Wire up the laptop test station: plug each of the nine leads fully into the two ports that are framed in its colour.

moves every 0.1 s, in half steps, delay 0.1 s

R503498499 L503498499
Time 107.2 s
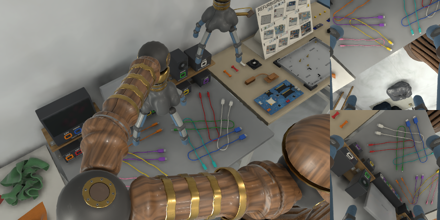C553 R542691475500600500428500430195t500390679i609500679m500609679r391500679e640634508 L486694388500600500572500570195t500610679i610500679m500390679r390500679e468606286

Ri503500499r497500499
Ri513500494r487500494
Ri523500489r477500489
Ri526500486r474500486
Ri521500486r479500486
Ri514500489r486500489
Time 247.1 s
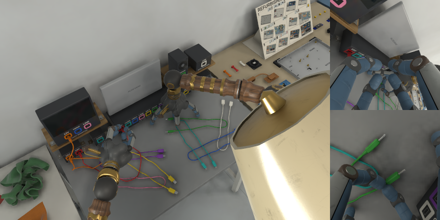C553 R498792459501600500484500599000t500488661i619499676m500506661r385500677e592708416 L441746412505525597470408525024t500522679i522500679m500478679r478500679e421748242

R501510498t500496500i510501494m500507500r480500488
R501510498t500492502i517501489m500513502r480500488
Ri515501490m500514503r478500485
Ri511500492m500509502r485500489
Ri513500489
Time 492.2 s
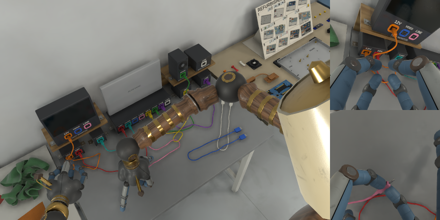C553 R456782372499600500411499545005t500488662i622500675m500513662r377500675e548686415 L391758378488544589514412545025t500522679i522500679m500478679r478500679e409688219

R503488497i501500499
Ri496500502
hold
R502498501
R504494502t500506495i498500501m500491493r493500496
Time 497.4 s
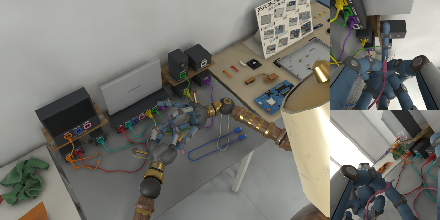C553 R491757428406493466492600500004t500489662i616500677m500512662r373500673e635757383 L491757422526502596434427519025t500522679i522500679m500478679r478500679e449757252

hold
hold
hold
L502500496503498499500
L502502495503498497500t500497500i497500500m500502500r503500500
L502500495503498499500t500492500i492500500m500508500r508500500
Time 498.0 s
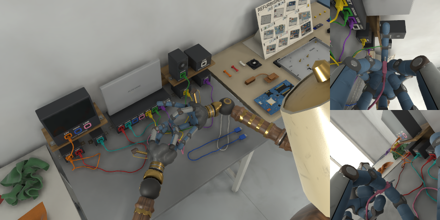C553 R491757428406493466492600500004t500489662i616500677m500512662r373500673e635757383 L491757421526501597434427519025t500522679i522500679m500478679r478500679e450757251

Lt500497499i498500499m500502499r502500499
Lt500493496i489500494m500511494r511500494
Lt500497500i496500500m500503500r504500500
Lt500498502i498500502m500501502r502500502
R501498498 Lt500499502i500500503m499495502r495500502
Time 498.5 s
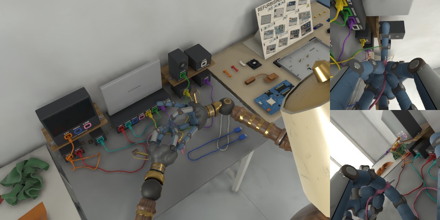C553 R491757428406493466492600500004t500489662i616500677m500512662r373500673e635757383 L491757421525500597433427517009t500514677i513500676m501485677r485500677e452758251

Lt500498499i496500498m499504498r505500498
Lt500490494i485500491m499515492r516500491
Lt500485490i478500485m500525486r525500485
Lt500485491i477501485m499525485r525499484
hold
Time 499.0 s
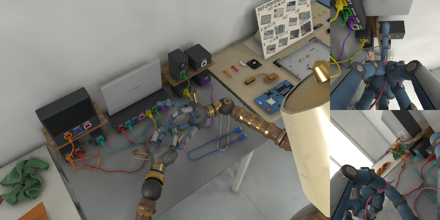C553 R491757428406493466492600500004t500489662i616500677m500512662r373500673e635757383 L491757421525500597433428517004t500510677i510499676m501487677r488501677e452758251

hold
hold
hold
Lt500486491
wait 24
Rm498485488
hold
hold
hold
hold
hold
hold
hold
hold
hold
hold
hold
hold
hold
L503498499
L505498498
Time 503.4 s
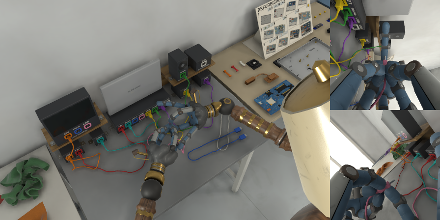C553 R491757428406493466492600500004t500489662i616500677m500512662r373500673e635757383 L491757421525500597433428517003t500510677i509500676m501488677r488502677e452758251

hold
hold
Rt500508494m499488491r498500499
Rt500503498m500496497r499500500 Lt500501501i500500501m499501500r501498500
Rt500499500m500501500 Lt500495497i491500495m499510494r511498494
Rt500499500m500501500r501500501 Lt500488492i481500487m499520487r520498487
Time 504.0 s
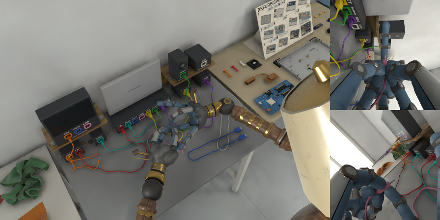C553 R491757428406493466492600500005t500489662i616500677m500513662r372500672e635757383 L492757421525500597433427517004t500511677i510500677m501487677r488502678e452759251

Rt500498500m500501500 Lt500484490i476500484m499525484r525498484
Rt500498499m500502499
Rt500494500i505500497m500506500r496500497
Rt500493500i517500491m500507500r489500492
Rt500495501i521500488m500504501 Lt500502502i503500502m498497501r498498501
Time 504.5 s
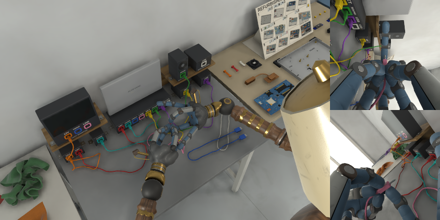C553 R491757428406493466492600500015t500483662i619500676m500518662r372500672e635757383 L492757421525500597433428517003t500510677i509500677m502488677r489502678e452759251

Ri520500486m500502501r488500491 Lt500498499i495500497m498506497r507498496
Ri512500490r490500492 Lt500490494i484500490m498517490r517498490
Ri509500492r492500493 Lt500484490i476501484m499525484r525499484
Ri509500492 Lt500486491i478501486m499523486
Lr523499485
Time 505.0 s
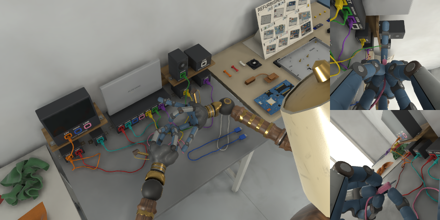C553 R491757428406493466492600500021t500480663i638500664m500521663r357500660e635757383 L492757421525500597433428517003t500510677i509500677m502487678r488501678e452759251

Ri508500493 Li480500487r522499486
Ri505500496r499500499 Lt500487492m498521487
Ri504500496 Lt500501500i499500500m498502499r502498499
R503498499i501500499 Lt500494497i490500495m498510494r511498494
R513500501 Lt500488493i482500489m498519489r519498488
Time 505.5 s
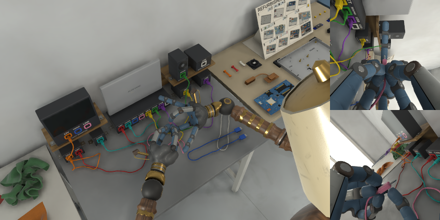C553 R491757428406493466492600500021t500480663i646500658m500521663r354500658e635757383 L492757421525500597433428517006t500512678i510500678m501487678r487502679e452759251

R524500506 L501500498t500486492i480500487m499521487r521499487
R534500511 L492502499499498506500t500488493i482500488m499520488
R545498518501502498500 L482506501496496514500t500501501i503500501m498501501r500498501
R558496526502510490500 L481508503491492525500
R573492533506518483500m500499500 L484510506486488535500t500501501
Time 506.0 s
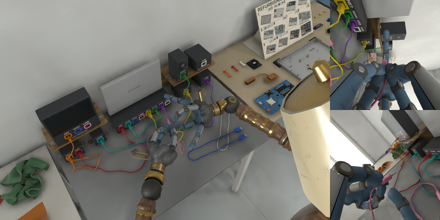C553 R500757432405494468494600501021t500480663i646500657m500521663r354500657e642756381 L489759422523504597439423518006t500512679i511500678m501486679r487501679e453759251

R582490537506526476500 L485512509485486544500m498503499r502498499e533520515
R580490536504530471500 L484514510483488547500m498504499e531518525
R576488536503532469500 L481518513480488548500m498504498r503497498e525514533
R573488537504534467500 L482520516480488548500m498505498r504497498e517510540
R575490538501532468500 L481522518481488546500
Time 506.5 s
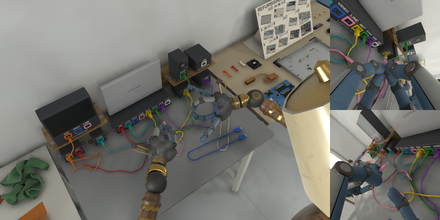C553 R521756444402520495520598503021t500480663i646500657m500520663r354500657e669746377 L484764425505526596473407527007t500513679i512499679m500486680r485501680e459763258

R578488537497532468500 L480524520479488546500m498505497r505497497
R577486539495532467500 L480526520479490547500r506497497
R578486542494532469500e561416521 L482526520479492547500m499506497r506496497
R578488542492532470500e541440512 L481528522477492547500r506496497e470472576
R580488542491532472500 L480528524475492546500m498506497r506496497e459462587
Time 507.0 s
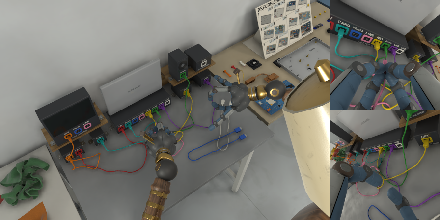C553 R541754456414546520545589491021t500480663i646500657m500520663r354500657e687726381 L478771430484541590508410543007t500513679i513499679m500486680r486501680e458762269

R579488544489532471500 L479526528475492546500m498507496r507496496
R578488546487532470500 L481526529476492544500r507495496
R579486544484532471500 L477528531479494537500m498507496
R579486544484532473500 L475532535482496529500r507495496
R576488545483532475500 L476530533490498517500m497508496r508495496
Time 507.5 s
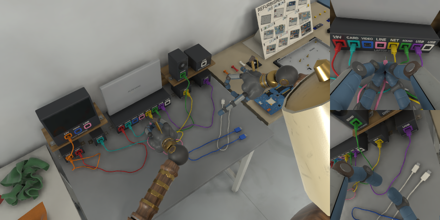C553 R564752469439570537561571466021t500480663i646500657m500520663r354500657e693712385 L471780438459549577538432563007t500513679i513499679m501486680r487501679e451752292

R576488545480532476500 L480524526
R576488545478532475500 L484514515r508494496
R574488544476532476500 L491502509
R573488544475532478500 L496498505m497509495
R573488544474532480500 L497498501r509494495
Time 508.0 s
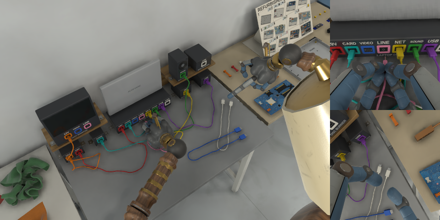C553 R587750483468588536559548435021t500480663i646500657m500520663r354500657e693696396 L466785445455549574542439567007t500513679i513500679m501487680r487501680e451749299

R571490543471534481500
R569490542471534482500
R567490541470534484500 Lm496510495
R567490541469532486500
R567490541472528490500 Lr510493495
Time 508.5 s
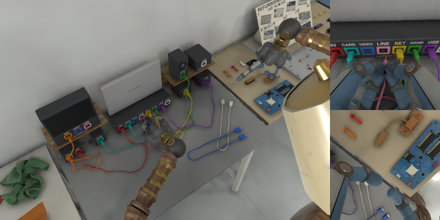C553 R608748496492598516539518410021t500480663i646500657m500520663r354500657e685682408 L466785446455549574542438566006t500513679i513500679m501487679r487501679e451749300

R562490539479522493500
R552490530489512495500 Lm496510494r510493494
R539492520497504497500
R520496509501502498500 Lm495511494
Li499500500r510493494
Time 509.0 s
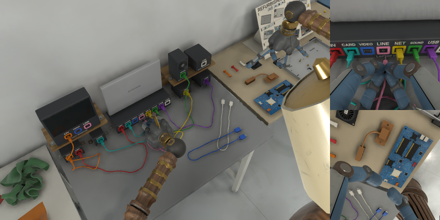C553 R623747505499600500524500403021t500480663i646500657m500520663r354500657e678676415 L466785446455549574542438566006t500513679i513500679m501487679r487501679e451749300

R499498497
hold
Lm495511494
hold
Lr511492494
L497496497r511492493
Lm494511493
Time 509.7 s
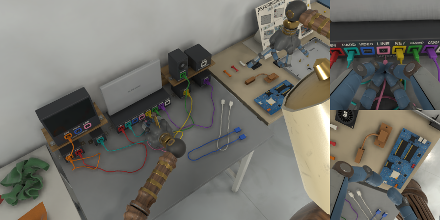C553 R624747506500600500523500403021t500480663i646500657m500520663r354500657e678676415 L466785446455549574542438566006t500513679i513500679m501487679r487501679e451749300

hold
hold
L498498499504496502500m494512493
L497496501507494503500m494512494r512492493
L498496504507492503500
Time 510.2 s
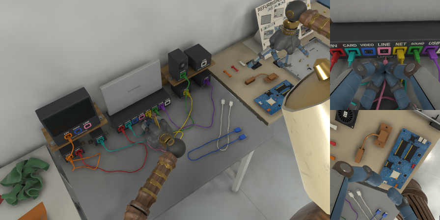C553 R624747506500600500523500403021t500480663i646500657m500520663r354500657e678676415 L465785446454548574542438566006t500513679i513500679m501487679r487501679e451749300

L498496504506492505500m493512494
L498498504r512491493
L494498504
L494498504
L497500501
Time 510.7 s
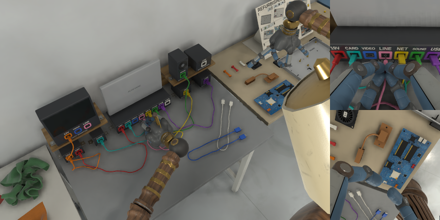C553 R624747506500600500523500403021t500480663i646500657m500520663r354500657e678676415 L464784448449544574541437566006t500513679i513500679m500488679r487501679e454749302

L497500501m493512493r513491492
hold
L500500500
L498500499
L497498501r514491492
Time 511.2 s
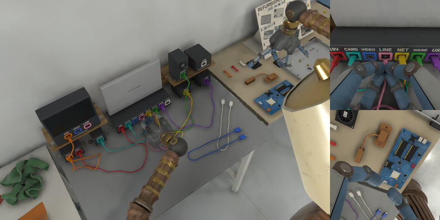C553 R624747506500600500523500403021t500480663i646500657m500520663r354500657e678676415 L464785449449544574541437566006t500513679i513500679m500488679r487501679e454749302

hold
L497498501m493513493r514490492
L495496502
hold
hold
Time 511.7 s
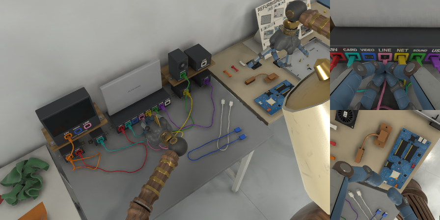C553 R624747506500600500523500403021t500480663i646500657m500520663r354500657e678676415 L463785449449544574541437566006t500513679i513500679m500487679r487500679e454749303

hold
L494498504r515490491
L490498507m492513492
L490498508
L490498508
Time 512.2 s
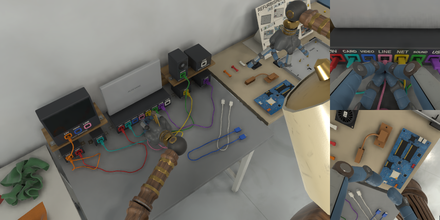C553 R624747506500600500523500403021t500480663i646500657m500520663r354500657e678676415 L463785450449544574541437566006t500513679i513500679m500487679r487500679e453748303

L488498508m492514492
L487498509
L485498513r516490491
L484498515
L484498515
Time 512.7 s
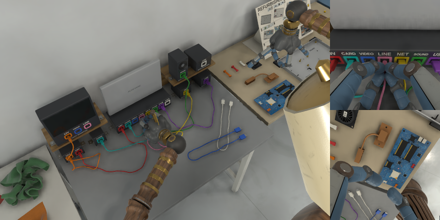C553 R624746505500600500523500403021t500480663i646500657m500520663r354500657e678676415 L462785452449544574541437566006t500513679i513500679m501487679r487500679e453747305

L485498513m491515492r516491491
hold
Lm491516491
L490500507
L495498498m490517491
